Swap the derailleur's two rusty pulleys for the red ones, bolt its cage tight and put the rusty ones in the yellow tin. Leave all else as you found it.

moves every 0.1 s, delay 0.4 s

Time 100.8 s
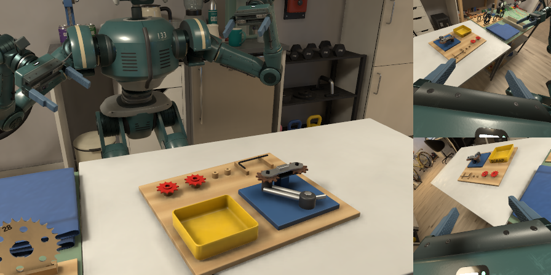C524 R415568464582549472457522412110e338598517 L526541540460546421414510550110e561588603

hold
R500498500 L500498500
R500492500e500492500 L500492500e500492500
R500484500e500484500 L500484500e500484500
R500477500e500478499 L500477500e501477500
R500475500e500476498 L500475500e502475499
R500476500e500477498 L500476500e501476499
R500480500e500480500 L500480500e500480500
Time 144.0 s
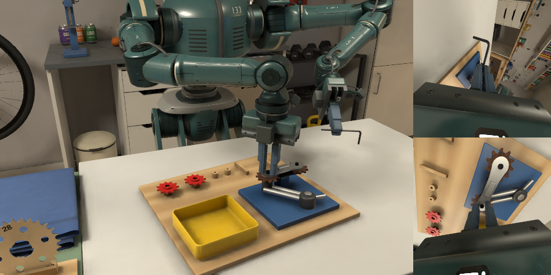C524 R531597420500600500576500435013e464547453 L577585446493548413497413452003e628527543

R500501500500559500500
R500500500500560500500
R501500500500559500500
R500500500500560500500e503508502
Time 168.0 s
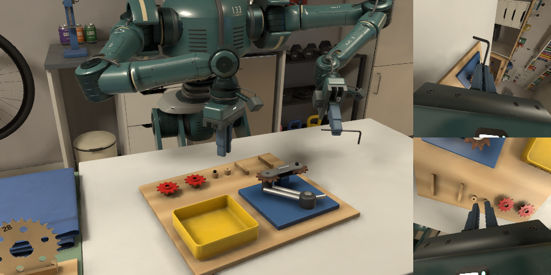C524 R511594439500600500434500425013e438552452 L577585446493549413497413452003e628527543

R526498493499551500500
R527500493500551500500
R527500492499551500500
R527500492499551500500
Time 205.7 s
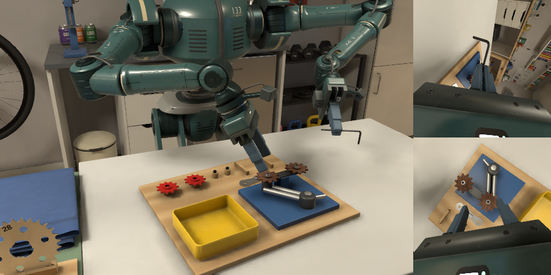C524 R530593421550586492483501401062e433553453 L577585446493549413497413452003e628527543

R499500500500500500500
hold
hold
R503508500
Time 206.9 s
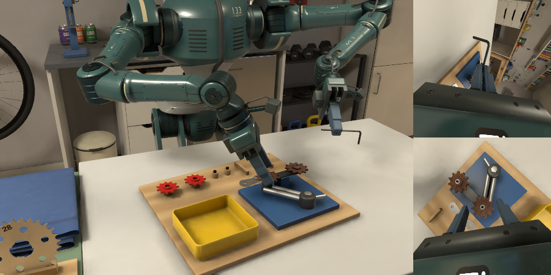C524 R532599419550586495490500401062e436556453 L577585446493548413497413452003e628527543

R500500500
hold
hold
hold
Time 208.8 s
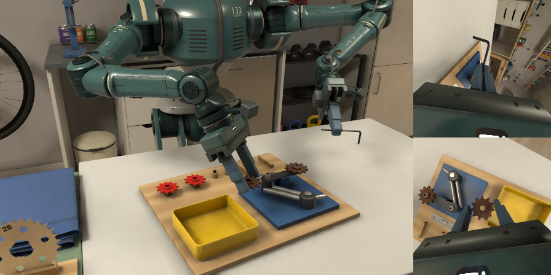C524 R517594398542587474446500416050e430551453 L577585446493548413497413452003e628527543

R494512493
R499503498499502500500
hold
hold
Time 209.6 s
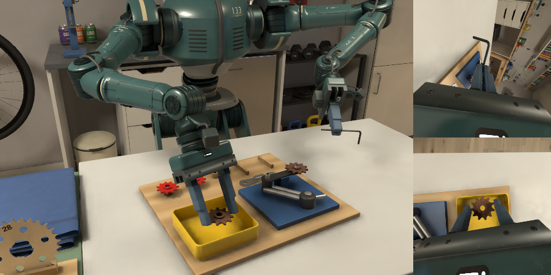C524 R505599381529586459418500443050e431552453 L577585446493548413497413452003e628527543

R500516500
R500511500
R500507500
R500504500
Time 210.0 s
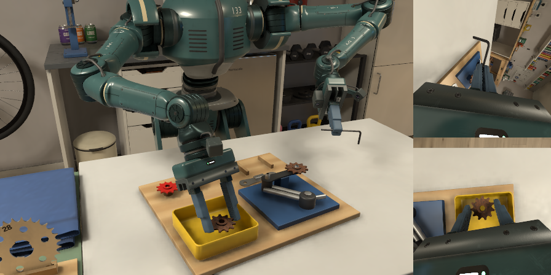C524 R506606382528587459418499442050e433555453 L577585446493549413497413452003e628527543

hold
hold
R500501500500500500512
hold
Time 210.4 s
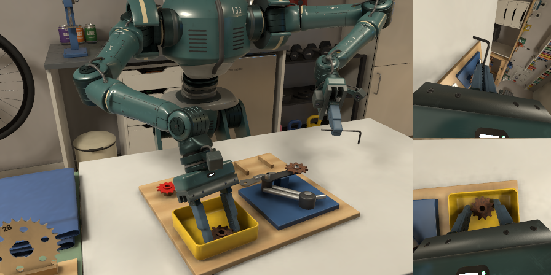C524 R506610382528587459418499442050e433557454 L577585446493548413497413452003e628527543

hold
R500501500
R500499500
R500488500
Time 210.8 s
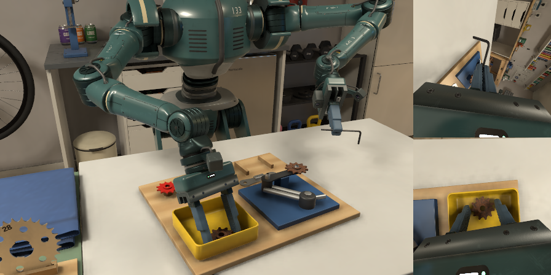C524 R506610382529587459418499442062e433557454 L576585446493548413497413452003e628527543

R500476501
R497472508500498500500
R494476518501495500500
R490485532501491500500
R487493544500489500500
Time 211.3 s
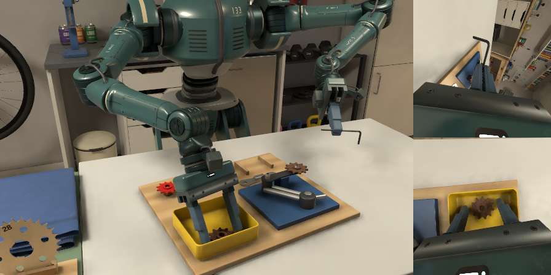C524 R506607382529587459419499442062e432555453 L577585446493549413497413452003e628527543

R485498550500487500500e459496515
R485500551501486500500
R485501551501485500500
R485502551501485500500
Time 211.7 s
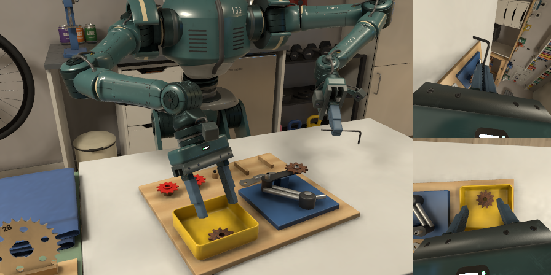C524 R502598392532587462425499434062e420552456 L577585446493548413497413452003e628527543

R485503550501487499500
R487506546501489500500
R491512533501491500500
R495516518501494500500
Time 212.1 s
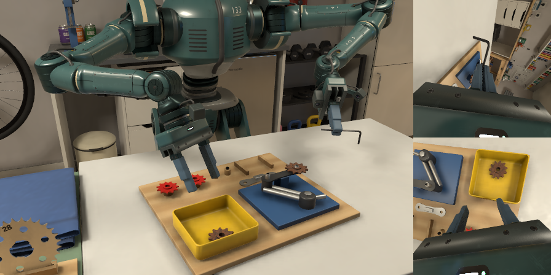C524 R495598414539587469440499420062e404551464 L577585446493548413497413452003e628527543

R498512508
R499504502
hold
hold
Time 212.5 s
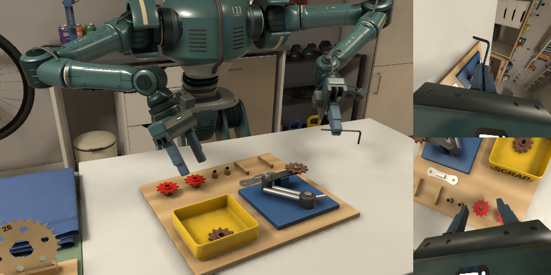C524 R490601431544587476452500412062e395551470 L577585446493548413497413452003e628527543

R502507498
R504514497
R504514497
R504510498
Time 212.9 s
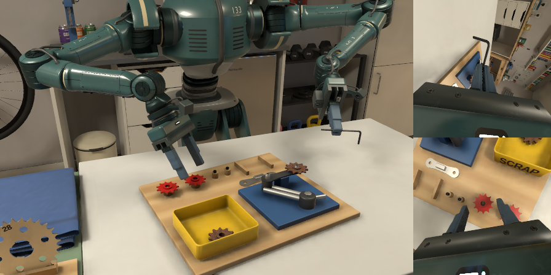C524 R490603432544587477454500411062e395551471 L577585446493548413497413452003e628527543

R503507499
R501504499
R500502500
hold
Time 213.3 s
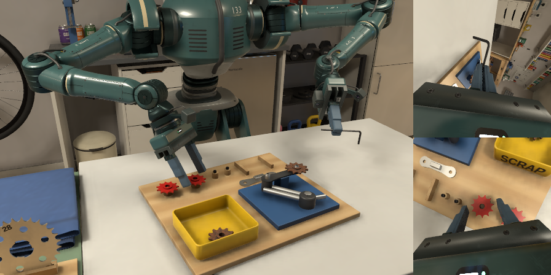C524 R492609431544587477454500411062e397554470 L577585446493549413497413452003e628527543

R501500500500500499500
R500500500500500499479
hold
R500500500
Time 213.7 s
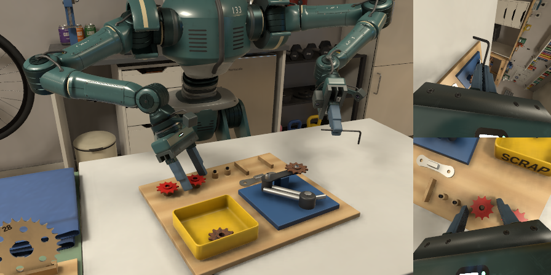C524 R492610431544587477454500411062e398554470 L577585446493548413497413452003e628527543

hold
hold
hold
hold
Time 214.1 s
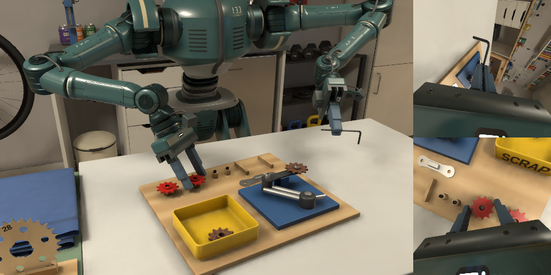C524 R492610431545586477454500411050e397554470 L577585446493548413497413452003e628527543

hold
R500491500
R501482500
R505474498500498500500
R511471496500494500500e509489490
R525474492500491500500
R539479489500489500500
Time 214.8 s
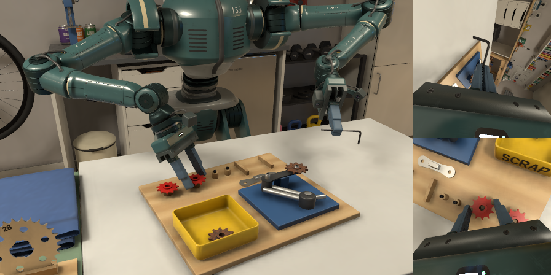C524 R492607431545587477453500411050e397553470 L577585446493549413497413452003e628527543

R547488487499487500500
R550495485499486500500
R550499485499487500500
R548500486500488500500
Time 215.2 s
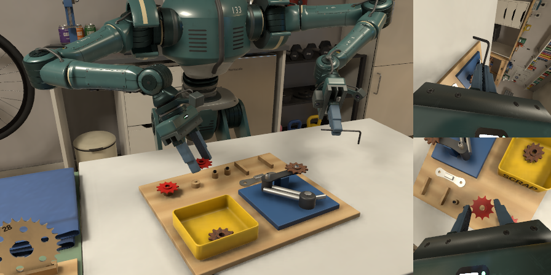C524 R500596428547587482463501407050e406550463 L577585446493548413497413452003e628527543

R538503489500491500500
R526506492499494499500
R514505495
R506503498
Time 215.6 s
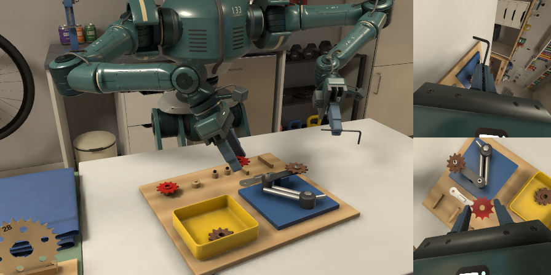C524 R522594422549587491482500402050e428552454 L577585446493549413497413452003e628527542

R502501499500500500500
hold
hold
hold
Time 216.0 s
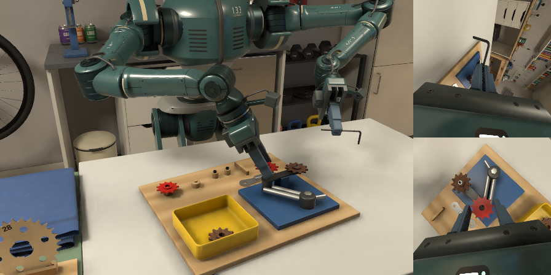C524 R532595419550586495490500401050e436553452 L577585446493548413497413452003e628527543

R499503500501500501500
R499506500502500501500
R499507501502500501500
R500505501
R500503500
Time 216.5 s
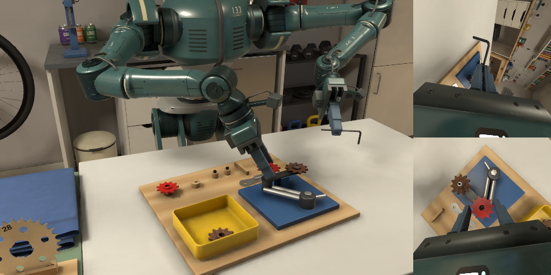C524 R532596419550587495490500400050e436553452 L577585446493548413497413452003e628527543

R500503500
R500504500
R500504500
hold
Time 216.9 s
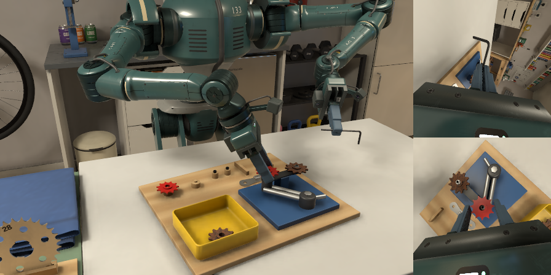C524 R532598419549587497490502401050e437554453 L577585446493548413497413452003e628527543

hold
hold
R500502500
R500505500500500500512
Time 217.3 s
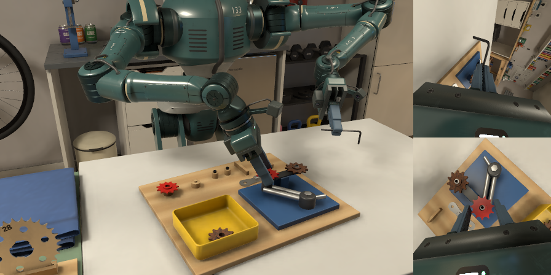C524 R532600419549587497490502401050e437554453 L577585446493549413497413452003e628527543

hold
hold
hold
R499499500
R499493500
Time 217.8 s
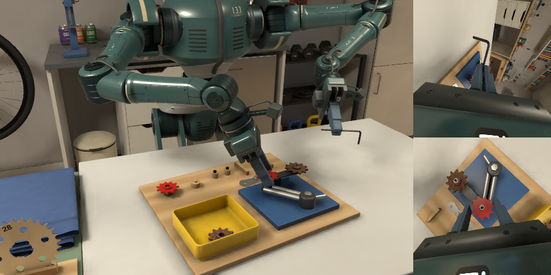C524 R532601419549587497490502401055e437555453 L577585446493548413497413452003e628527543

R501485501
R508481505
R516483509499500500500
R526490515
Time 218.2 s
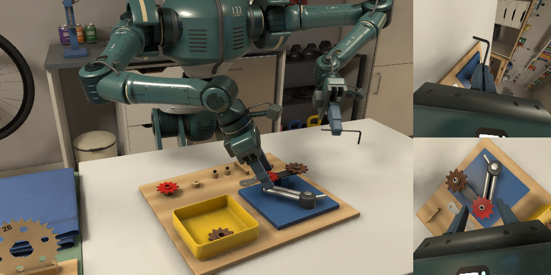C524 R532601419549587497490502401062e437555453 L577585446493548413497413452003e628527543

R532496518499500499500
R528500516499500499500
R520502511
R510501506
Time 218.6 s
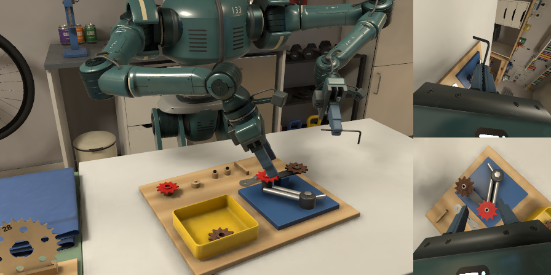C524 R537593422549587496490501401062e441552452 L577585446493548413497413452003e628527543

hold
hold
hold
hold
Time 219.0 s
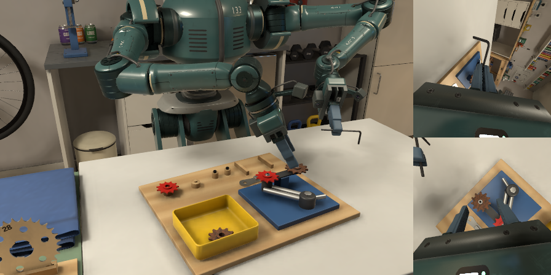C524 R548593429550587495490500401062e448552452 L577585446493549413497413452003e628527543

R503508500
R505514500
R506514500
R505511500499499500500
R502508500
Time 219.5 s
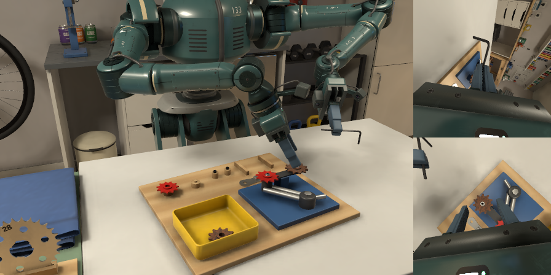C524 R548593429550587495490500401062e449552452 L577585446493548413497413452003e628527543

R501505499
hold
hold
R500500500500501500479
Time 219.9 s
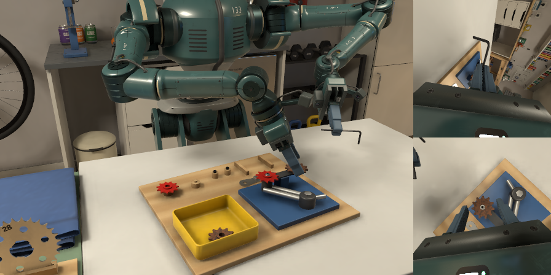C524 R550599429550587495491500400062e450555452 L577585446493548413497413452003e628527543

hold
hold
hold
hold
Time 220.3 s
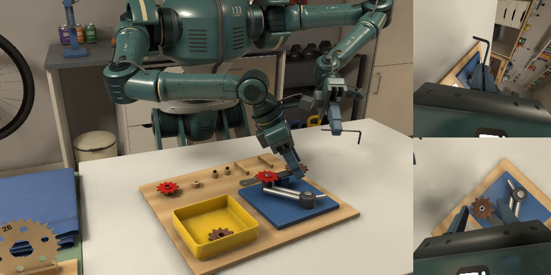C524 R550600429550587495491500400060e451555452 L577585446493548413497413452003e628527543

hold
R500491501
R499483499
R490484493500503500500
R480491487500507500500
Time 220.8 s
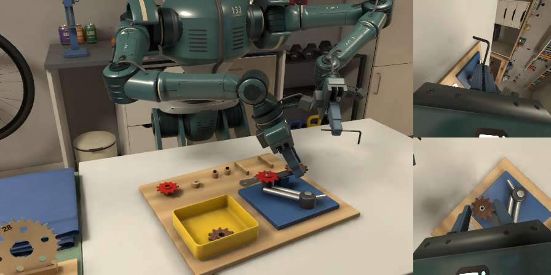C524 R550600428550587495490500401050e451555452 L577585446493548413497413452003e628527543

R470496480500512500500
R464499475500516500500
R459500472500519500500e468496502
R459500472500520500500e469494503
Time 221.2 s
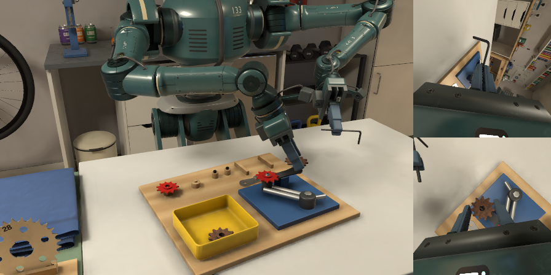C524 R547595427549587493486500401050e447552452 L577585446493548413497413452003e628527543

R459500473500522500500
R459500473500522500500
R458500472500522500500
R460500472500521500500
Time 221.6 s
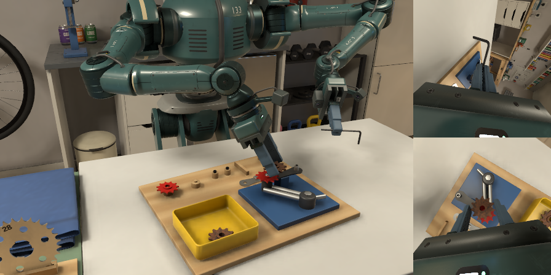C524 R531594415546586481462500407050e433550452 L577585446493548413497413452003e628527543

R461503473500519501500
R464506476500516501500
R475511483500511500500
R487515491500507500500
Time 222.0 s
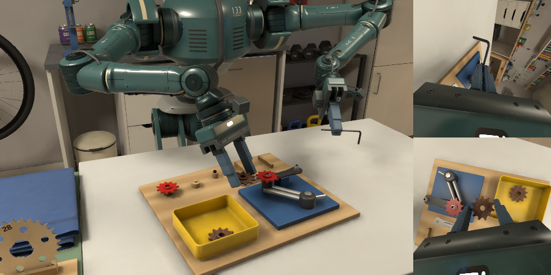C524 R513594403538586467434500425050e423550454 L577585446493548413497413452003e628527543

R496510497
R499504500500501500500
hold
R500500500
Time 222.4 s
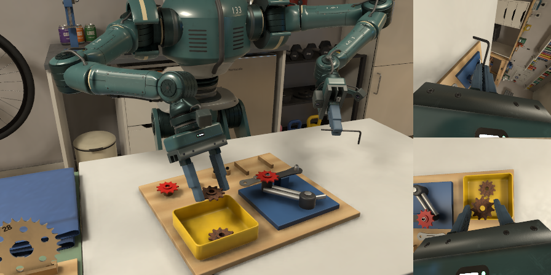C524 R500597394530587460420500440050e420551456 L576585446493548413497413452003e628527543

R500501500
R500506500
R500513500
R501518499
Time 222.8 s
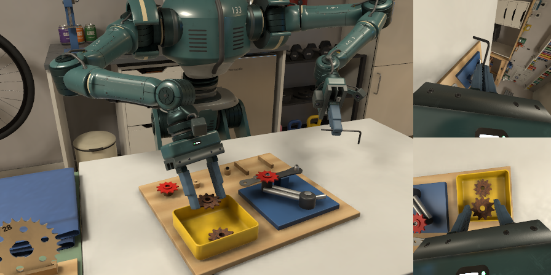C524 R499599394529587459418500442050e419551456 L577585446493548413497413452003e628527543

R501519500
R500516501
R500511500
R500507500
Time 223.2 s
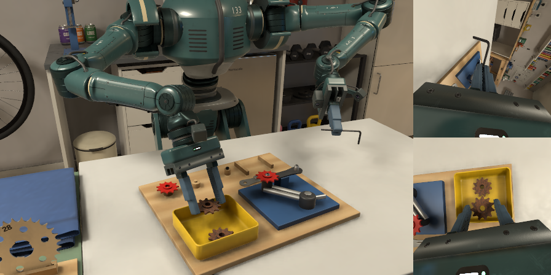C524 R499604394529587459418500442050e420553456 L577585446493549413497413452003e628527543

R500505500
hold
hold
R500500500500500500512
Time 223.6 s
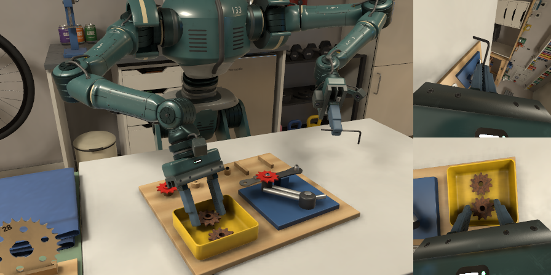C524 R500610394529587459419500442050e420556457 L577585446493549413497413452003e628527543

hold
hold
hold
R500498500
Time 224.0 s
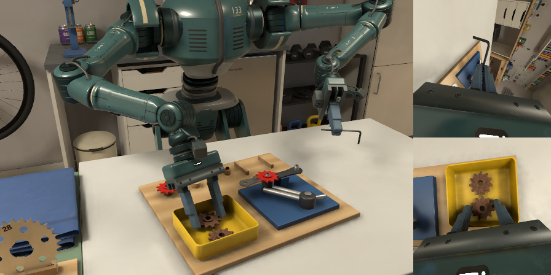C524 R499610394529587459419500442053e420556457 L577585446493548413497413452003e628527543

R500488500
R499476501
R495473506500497500500
R489477514500493500500
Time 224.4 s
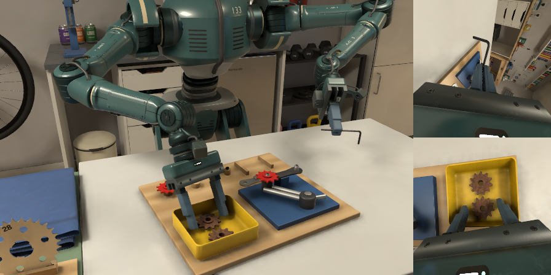C524 R499610394529587459419500442062e420556457 L577585446493549413497413452003e628527543

R480485525500489500500
R472492534500486500500
R469498539501483500500e456489525
R469501539501482500500e458489528
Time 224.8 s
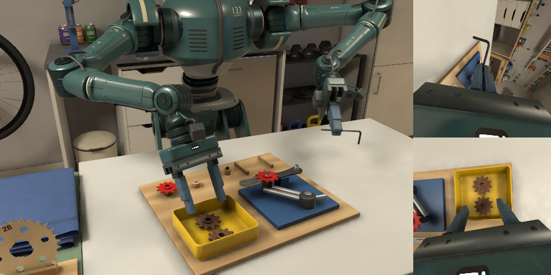C524 R497600397531586460421500438062e416552458 L577585446493548413497413452003e628527543

R469503538500483500500
R472506536501485500500
R481511525501489500500
R489516514500493500500
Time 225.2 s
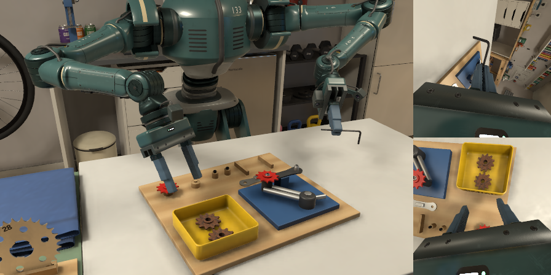C524 R484598412539587469438499421062e397548468 L577585446493548413497413452003e628527543

R496512505
R499505501501499500500
hold
R500500500
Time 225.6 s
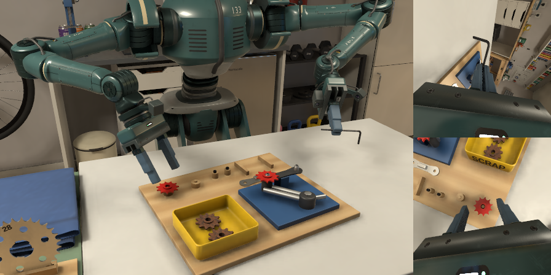C524 R475602423544587476453499412062e388546477 L577585446493548413497413452003e628527543

R500501500
R502506498
R504513497
R504514497
R503511498
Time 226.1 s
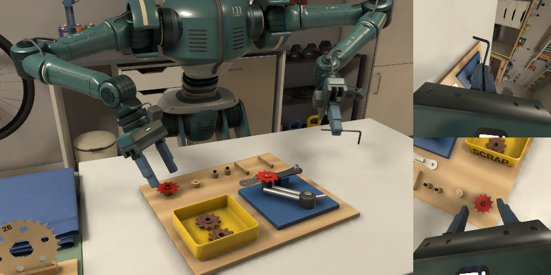C524 R475603424544587477454500411062e388547477 L577585446493548413497413452003e628527543

R502507498
R502504499
hold
hold
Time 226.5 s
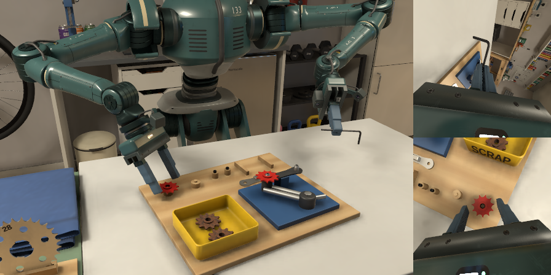C524 R476608423544587477453500411062e389549476 L577585446493549413497413452003e628527543

R500500500500500499479
hold
hold
hold
